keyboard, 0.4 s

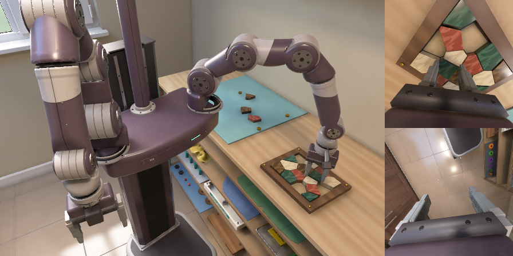R -234 578 366, 0 100 0, 92 0 39, 94. L 442 747 682, 0 100 0, -88 0 47, 47. Base. Camera 1645, -1 60 80, 100 2 0

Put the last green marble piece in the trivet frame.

L> a1 z15
